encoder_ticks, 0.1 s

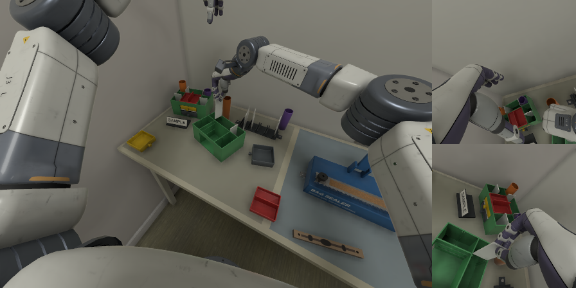R joints 98 2 -94 56 100 -51 2, 663 138 191, -1 7 -100, 61 79 5, 0, tips 15 38 123, 23 51 125, 6 52 124, -10 42 56, -22 42 51. L joints 117 17 -83 44 80 -86 26, 719 168 439, 0 0 -100, -100 0 0, 96, tips 15 12 123, 21 -106 124, 4 -106 125, -13 -107 122, -28 -104 102. Torso joints 625. Base. Head 14 49. Camera 126 19 533, 64 16 -75, 24 -97 0
3157,2067,982,2680,3184,1464,2071,0,15,38,123,23,51,125,6,52,124,-10,42,56,-22,42,51,3379,2242,1104,2544,2964,1071,2347,96,15,12,123,21,-106,124,4,-106,125,-13,-107,122,-28,-104,102,625,0,0,2048,2204,2603

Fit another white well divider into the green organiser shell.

3150,2067,982,2676,3182,1468,2066,0,16,49,119,21,43,122,6,47,122,-10,42,56,-21,42,51,3379,2241,1104,2542,2964,1071,2347,96,15,12,123,21,-106,124,4,-106,125,-13,-107,122,-28,-104,102,625,0,0,2048,2203,2603
